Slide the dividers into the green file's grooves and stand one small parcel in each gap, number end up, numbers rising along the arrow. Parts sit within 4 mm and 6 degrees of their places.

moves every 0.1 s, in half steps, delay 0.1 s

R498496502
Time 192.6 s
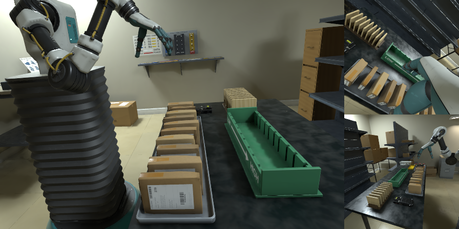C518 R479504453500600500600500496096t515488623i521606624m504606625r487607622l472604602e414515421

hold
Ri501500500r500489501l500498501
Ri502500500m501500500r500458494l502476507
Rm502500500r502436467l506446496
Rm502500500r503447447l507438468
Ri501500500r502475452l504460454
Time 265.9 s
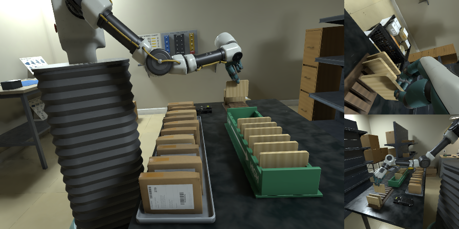C518 R570545510543590502508495600004t515537624i524555625m506556625r491540559l479540553e481513454

R481470395t502514495r499501498
R481476393r499501499l500501499
R481482391498500500500
R481484393r500502499
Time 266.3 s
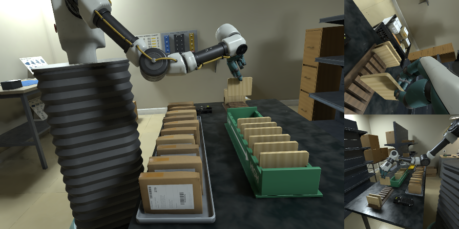C518 R567539489543590501507495600003t515537624i524555625m507556625r490541557l478541551e478513436

R481488393
R481490391498500500500t501511496i498494498
R481492391498498500500t501509497i498495498m499496498
R481494389
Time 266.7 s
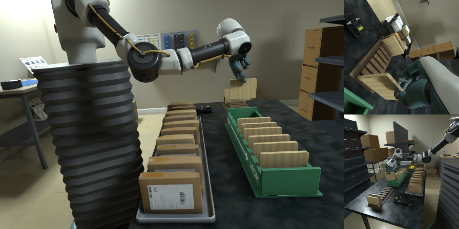C518 R564537467543590501507496600003t515537624i524555625m507556625r490543556l478542551e473508418

R481498391498500502500
R483502393
R483508395498500500500
R485518410
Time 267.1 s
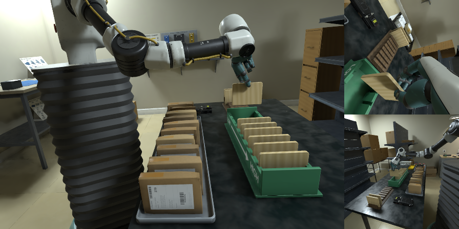C518 R561537444542591500506497600004t515537624i523556625m506556625r490543556l478542551e467500402

R486530430
R489536458
R495536480498500500500
R498524496
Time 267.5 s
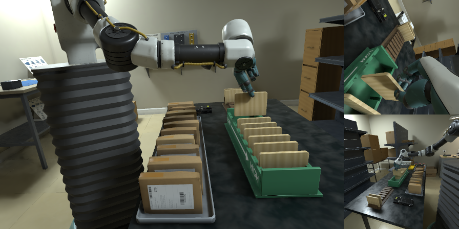C518 R558543429542591500506497600004t515537624i523556625m506556625r490543556l478542551e463496396

R500510502
R498500504
hold
hold
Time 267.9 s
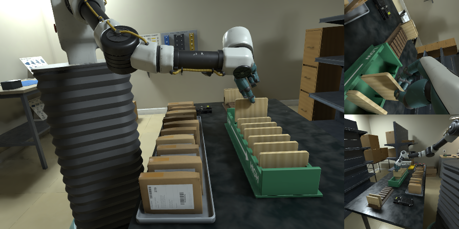C518 R558547428542591499506498600004t515537624i523556625m506556625r490543556l478542551e463498398

R500496502500500498500
R500498504502500496500
R498502504502500496500
R498506504
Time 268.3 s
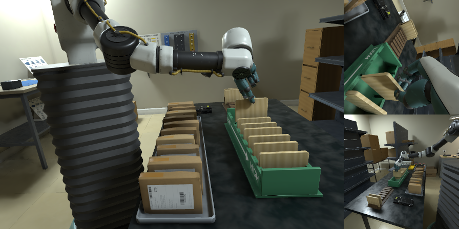C518 R559547428544590500506497600004t515537624i523556625m506556625r490543556l478542551e463498397

R498510502
R498512502
R498508502
hold
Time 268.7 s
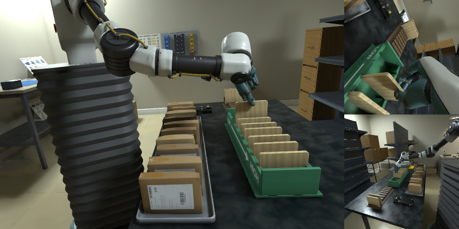C518 R559550428544590500506497600004t515537624i523556625m506556625r490543556l478542551e462499398

hold
hold
R498508502
R498522502
R498536502
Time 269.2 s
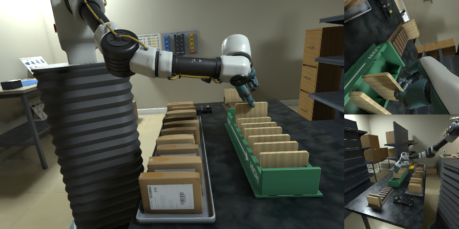C518 R558552428544590500506497600004t515537624i523556625m506556625r490543556l478542551e462500399

R498540502
R498536502
R498524502t500507498i500496499m500497499
R498512502t500502500i500499500m500499500
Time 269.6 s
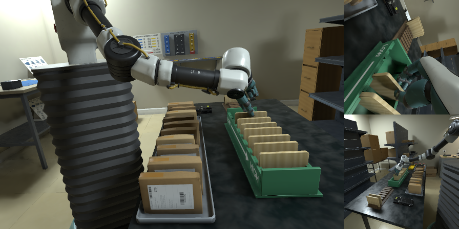C518 R559560428544590500506497600004t515537624i523556625m506556625r490543556l478542551e463504402

Rt500499500i500501500m500501500
R498498500t500497500i500503500m500503500
R498496500t500496500i500504500m500504500
R498484502
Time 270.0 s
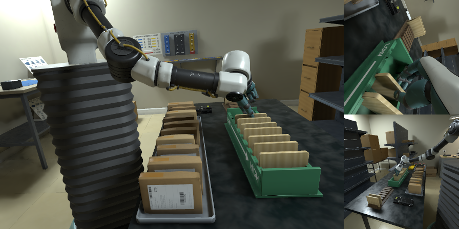C518 R558561428544590500506497600008t515535624i524558625m506558625r490543556l478542551e463505403

R498468506i500503500m500503500r500499502l500499502
R501464526i500502500r500497503l501498503
R507468552i500502500r500498506l501498506
R512474584m500501500r500499504l500500504
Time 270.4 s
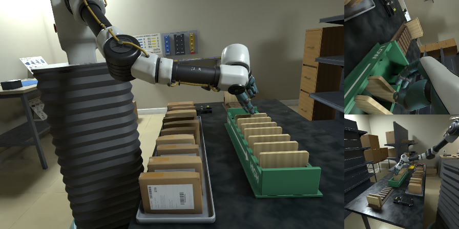C518 R559556431544590500506497600014t515532624i524561625m506561625r490541559l479540553e463503402

R513480604r500500503l500499503
R515484616r500500502l500500502
R517488619500500502500r500500502
R517488619r500500502l500500502
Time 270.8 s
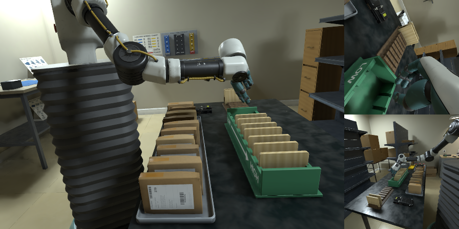C518 R562553452544590500506497600015t515532624i524562625m506562625r490540563l478539558e466508410

R517490619498500500500r500500502
R515490618498500500500r500500502
R515492618l501500501
R515492618
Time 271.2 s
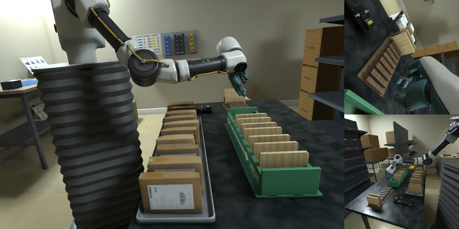C518 R565552476543590499506498600015t515532624i524562625m506562625r490540565l478539559e472514426

R513494616500500502500
R513492616
R515494616498500500500
R515496618
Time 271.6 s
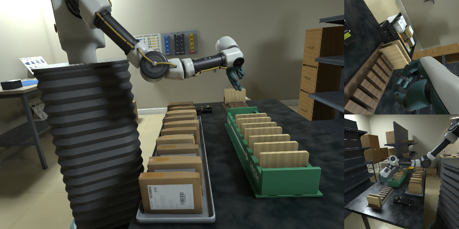C518 R568551500542591499506499600015t515532624i524562625m506562625r490540566l479539560e478515445

R513496616
R511500606500500500500
R509504590
R506510560
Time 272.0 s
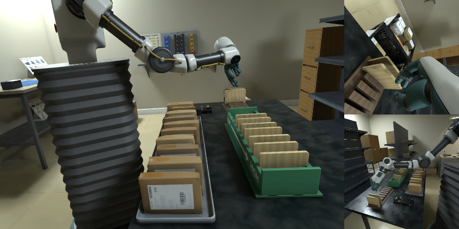C518 R571552523542591498506500600015t515532624i524562625m506562625r490540566l479539560e482512463

R501512534
R498510512
hold
hold
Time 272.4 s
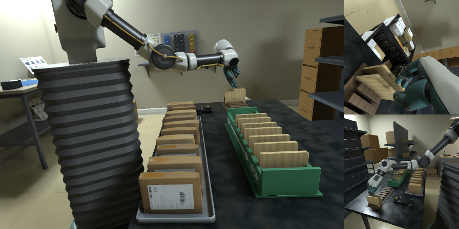C518 R572554529542591498506500600015t515532624i524562625m506562625r490540566l479539560e484509469

R498496500
hold
R498504496502502500500
R498516492508502500500
R498526488510502500500
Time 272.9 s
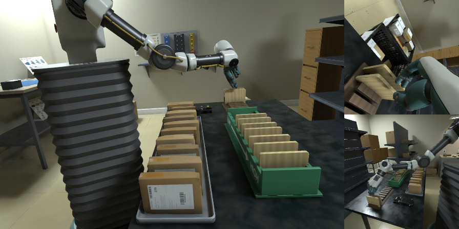C518 R572555528542591499507498600015t515532624i524562625m506562625r490540566l479539560e484509469

R498526490
R498520496t500505500i500495500m500495500
R498510504
R498500506t500505500i500495500m500495500
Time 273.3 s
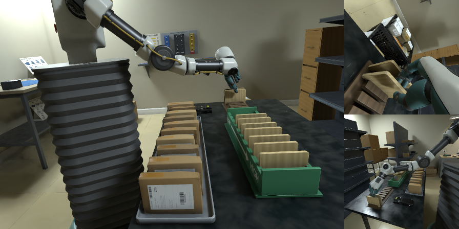C518 R572561527542591502508494600011t515534625i524560626m506560625r490540566l479539560e483510467

Rt500505500i500494500m500495500
Rt501500500i500494500m500495500
Rt500503499i500498499m500499499
Rt501509497i499497498m500498498r500500499l500500499
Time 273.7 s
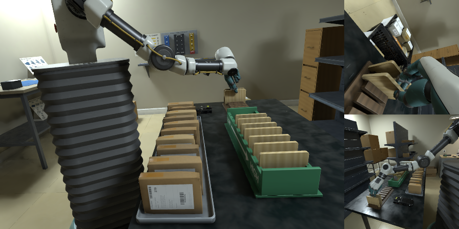C518 R572561527542591502508494600006t515535625i524555626m506555626r490540566l479539560e483509468

R498496502t501516494i498496497m500497497r500500497l500500497
R498482502t502517494i498494497m500495497
R496464500t502515495i498493497m499494497r500500497
R494444486i499492497m499493497r500500497l501501498
